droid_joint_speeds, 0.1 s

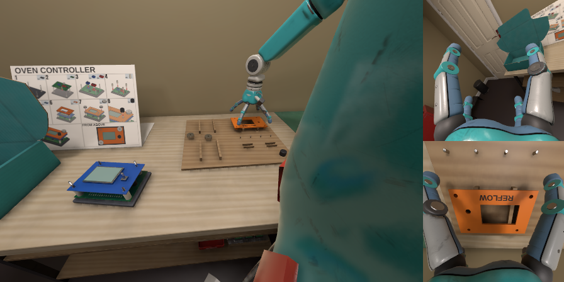R joints 46 91 -92 79 110 -44 -6, 321 -646 51, 0 0 -100, 100 -7 0, 126, tips 0 -94 108, 91 0 111, 0 94 110, -94 0 110. L joints -61 72 37 143 -63 -10 -123, 344 406 368, 95 -31 -7, -29 -94 17, 126, tips 0 73 123, 73 0 123, 0 -73 123, -73 0 123. Torso joints 485. Base. Head -55 36. Camera 126 -72 344, 46 -66 -59, -82 -57 0

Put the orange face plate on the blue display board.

[0.06, -0.15, -0.21, -0.14, 0.10, 0.14, -0.06, 0.00, 0.000, 0.000, 0.000, 0.000, 0.000, 0.000, 0.000, 0.000, 0.000, 0.000, 0.000, 0.000, -0.03, 0.00, 0.05, 0.00, 0.02, 0.01, 0.01, 0.00, 0.000, 0.000, 0.000, 0.000, 0.000, 0.000, 0.000, 0.000, 0.000, 0.000, 0.000, 0.000, -0.009, 0.000, 0.000, 0.00, 0.00, 0.00]
